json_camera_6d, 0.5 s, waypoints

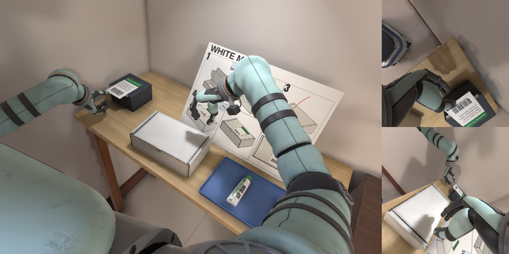R 34 -24 670, -7 71 70, -85 -41 32, 26, tips 13 20 104, 18 58 105, 4 59 106. L -297 -101 822, 40 -41 82, 17 -85 -51, 20, tips 12 -23 105, 18 -55 106, 3 -56 105. Base. Camera 1384, 7 -71 -70
{"right": {"position": [0.034, -0.024, 0.670], "rotation": [-0.517, 0.573, -0.637, -0.853, -0.409, 0.325], "gripper": 0.026, "thumb": [0.013, 0.020, 0.104], "index": [0.018, 0.058, 0.105], "middle": [0.004, 0.059, 0.106]}, "left": {"position": [-0.297, -0.101, 0.822], "rotation": [-0.900, -0.340, 0.273, 0.166, -0.845, -0.508], "gripper": 0.020, "thumb": [0.012, -0.023, 0.105], "index": [0.018, -0.055, 0.106], "middle": [0.003, -0.056, 0.105]}, "base": [0.000, 0.000, 0.000]}

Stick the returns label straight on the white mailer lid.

{"right": {"position": [0.034, -0.024, 0.670], "rotation": [-0.516, 0.572, -0.637, -0.853, -0.409, 0.324], "gripper": 0.026, "thumb": [0.013, 0.020, 0.105], "index": [0.017, 0.059, 0.105], "middle": [0.004, 0.059, 0.106]}, "left": {"position": [-0.298, -0.103, 0.828], "rotation": [-0.909, -0.333, 0.249, 0.138, -0.807, -0.575], "gripper": 0.020, "thumb": [0.012, -0.023, 0.105], "index": [0.018, -0.056, 0.106], "middle": [0.003, -0.056, 0.105]}, "base": [0.000, 0.000, 0.000]}
